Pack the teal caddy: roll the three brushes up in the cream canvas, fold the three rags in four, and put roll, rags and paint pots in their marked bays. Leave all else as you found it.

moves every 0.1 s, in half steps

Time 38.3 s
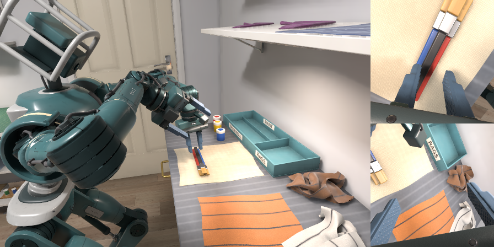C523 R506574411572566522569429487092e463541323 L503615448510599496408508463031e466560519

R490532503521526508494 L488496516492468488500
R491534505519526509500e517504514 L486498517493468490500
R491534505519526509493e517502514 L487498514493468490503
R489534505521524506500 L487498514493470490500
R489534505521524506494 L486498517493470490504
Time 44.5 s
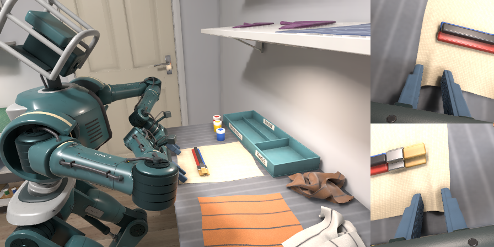C523 R492625419564576508514499401026e481573344 L486625466564576509513500401026e456571536

R499502504 L502504493
R499502504501500502495 L500504494500500500495
R500502506 L500504494
R500502506500500500495 L500504494498500501494
R500502506 L500504494
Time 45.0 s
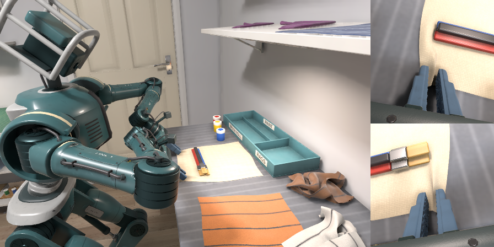C523 R492625421564576508513499401012e482573346 L486624464564576509513500401012e457571534

R499502504500500500494 L500504494499500502495
R500502506501500502494 L502504491501502502495
R498502509 L502504491
L500504494
L501504496498500501500
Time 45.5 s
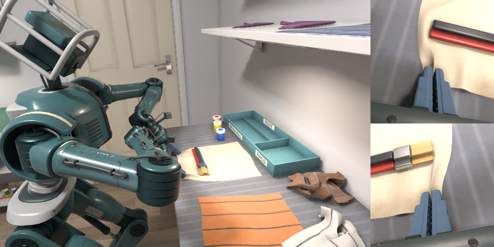C523 R492625422564577508513499401003e482573348 L487624463564576509513501401003e458572533

hold
hold
L500504500
hold
hold
hold
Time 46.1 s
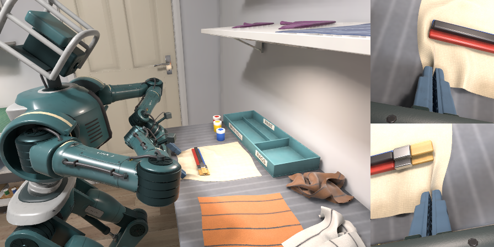C523 R492625422564577508513499401003e482573348 L487624462564576508513500401003e458572533

R504490501499500504500 L502494501500500506500
R506480500498500509500e500478494 L505482503499500511500
R508474498499500511500e499472488 L507474502497500511500
R508474498500500513500 L505474503497500511500
R510478499498498515500 L509478503498500515500
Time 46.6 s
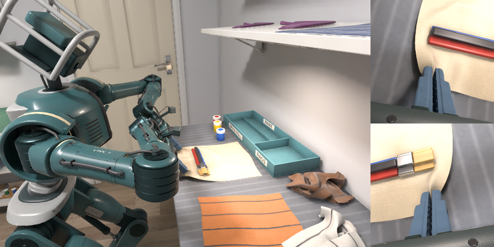C523 R493619422556582507513500401003e482569346 L488619463556582507513500401003e457568535

R515480502497498518500 L516482504499500517500
R517482501497500520500 L518484503497500520500
R517484501497500520500 L516484504497500520500
R515484500497500520500 L516484504497500520500
R515484500499500519500 L516486504497500520500
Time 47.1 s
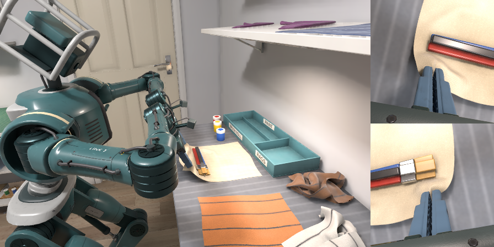C523 R498615422540592505514500401003e481565344 L492615464540592505513500401003e456564536

R519490501498500521500 L518490505496500522500
R521496502497500524500 L520496504497500524500
R522498504497500524500 L522498504497500524500
R521498502497500524500 L522500504497500524500
R521498502497500526500e505500509 L522498504497500524500e510494485
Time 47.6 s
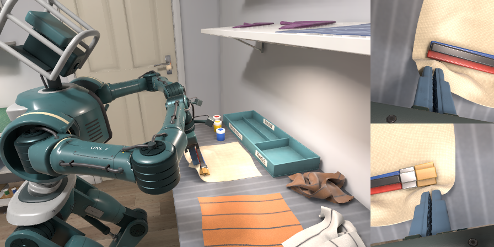C523 R503613422520598503513500401003e482564346 L497613465520598502513500401003e457564534

R522498504497500526500e507498523 L522498504497500526500
R522500504497500524500e509502524 L522502504497500524500
R522504504496500522500e510504526 L520508504498500521500
R521510502496500522500e510506526 L520510503498500521500
R521510502498500521500e508508527 L520508503496500522500
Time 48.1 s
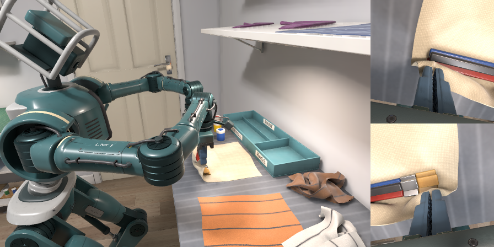C523 R509615423495600500513500401003e484565353 L504615466495600499513500401003e461564528

R521506502498500521500e509504529 L522506504496500522500
R520506503496500520500 L520508504498500521500
R521512502496498520500 L522512504498500521500
R522516504498500521500 L522516504498500521500
R524518503498500521500 L522520504499500523500
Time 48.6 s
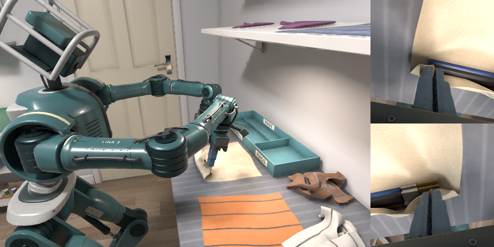C523 R515617424476597497513500401003e486567363 L509617467476597497513500401003e466567520

R522520504496500522500 L521520502498500521500
R515520502497500518500 L515520502499500517500
R509518502498500513500 L509520502500500513500
R506518500499500511500 L507520502499500511500
R504518501498500509500 L505520503498500509500
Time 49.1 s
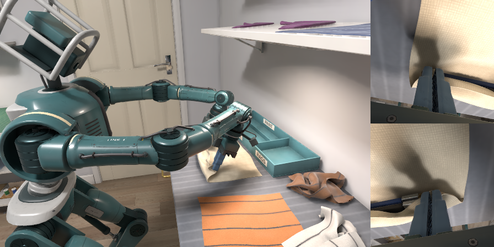C523 R518622425460591495513501401003e487571374 L513622467459591495513500401003e470570509

R504512501 L502514499499500504500
hold
R499502498500500500500
hold
hold
hold
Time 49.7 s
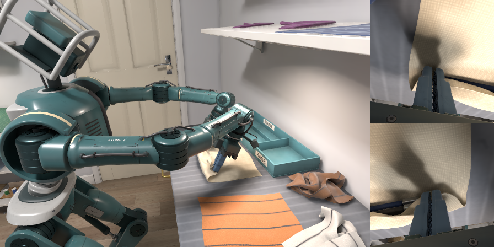C523 R519623425459591495513501401003e487571375 L513623467458591495513500401004e470571507

R500502500500500500523 L500502500500500500522
hold
hold
L500500500
hold
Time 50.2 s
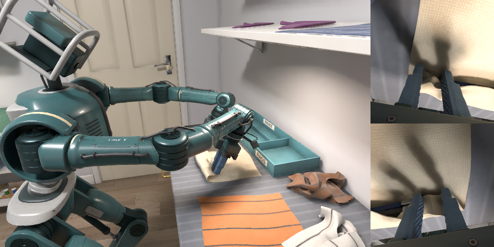C523 R519623424459591495513501401026e487572375 L513623467458591495513500401026e470571507

hold
hold
hold
R504496501499500498500 L504496501501500498500
R509492502501500496500 L509492502501500496500
R511490501500500494500 L511492501500500494500
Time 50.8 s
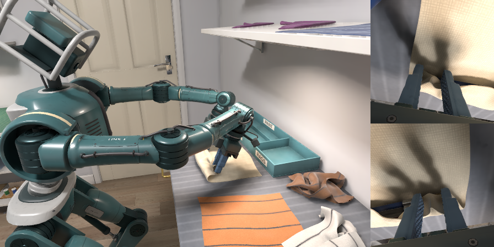C523 R520623425460592495513500401026e487571376 L514623467460591495513500401026e470571507

R511490501502500491500 L511490501502500491500
R507478502502500485500 L508478500501500483500
R502466501503500476500 L502466499503500476500
R498460501504500472500 L498458501505500474500
R498462499503500476500 L499460498503500474500
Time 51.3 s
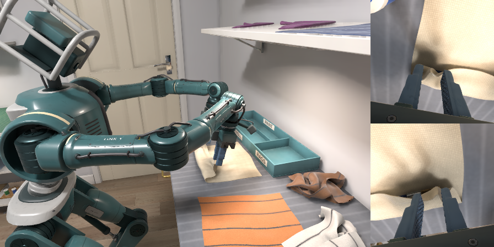C523 R521615425479598497514500401026e487567368 L515614467479598498513501401026e468566515

R499476498502500485500 L500478500
L500494500499500496500
L500500500500500500500
hold
hold
hold
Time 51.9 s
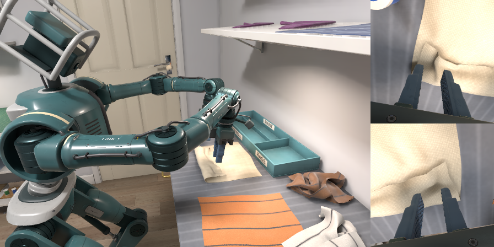C523 R521613425483599498514500401026e487565365 L515613467483598498513500401026e467564518

R494496493504490493504e498492480 L498498499497514497504
R486490487506480484507e494488458 L494496500495528491507
R483486484506476479500e489486449 L489494499495532489500
R483486486506476479504e488492453 L489494499493532492504e488496524
R483486486506476479500 L489492499493532492500
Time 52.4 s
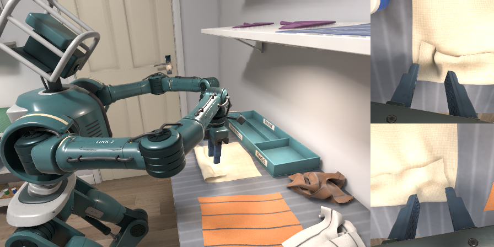C523 R518610422497600501530501405037e485563355 L513612467489599497490496401037e465564522

R483484486506476479503 L489490499493532490503
R483488484506476479500 L489496499493532492500
R485486486506476479503 L491494498493530492503
R484486488507476481500 L489492497493530492500
R482484489505476482504 L489492499493532492504
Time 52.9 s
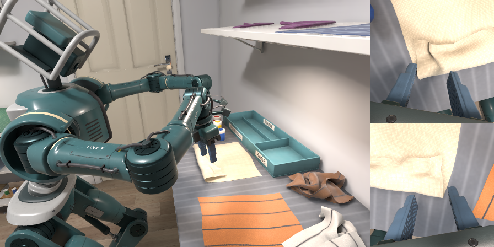C523 R514607418515599508550499413043e480562343 L511610467495600493463492407043e462564527

R481486487504476480500 L489494499495532491500
R483486486506476479503 L489494499495532491503
R483486486506476479500 L489494497493532492500
R482486489506474479500 L491494497493530492500
R484490494504474480500 L494498493493526492500
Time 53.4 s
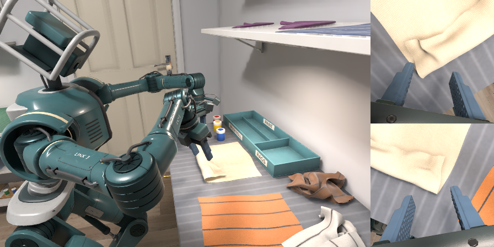C523 R508602415532593520570492429050e474562331 L508608466501599487434491425050e459565532

R485496498500474479503 L496500487494522493503
R485498500498472480500 L497502484494520495500e500498500
R485498500500472479500 L499502484496520495500
R485498500500472477500 L499502484496520493500
R485498500500472477504 L497502484494518493504
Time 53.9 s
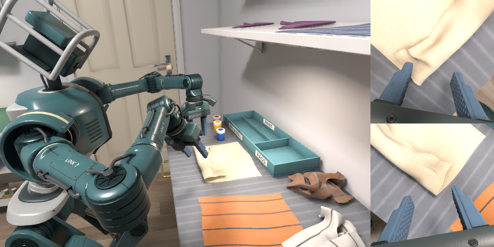C523 R505601415542586529582478447053e469564324 L507608463504598482421492439053e459566532

R485498500498472480500e479498477 L498502486494518495500
R484498501498472480500 L497502484494520495500
R484498501500472477500 L499502484494520495500
R484498501500472477500 L497502484494518493503
R484498501500472477500 L497502484496518493500
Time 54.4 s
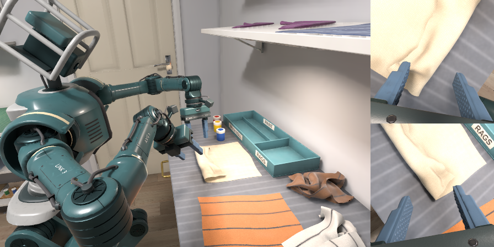C523 R500601415551575542586457473057e463565317 L506609458505597475410494457060e459568532

R484498503500472479504 L498502486496520495500
R484496501500472479500 L497502484494520495500
R484496501500472477504 L497502484494520495503
R484498501500472477500 L497502484494520493500
R485498500500474479500 L499502484496520493500
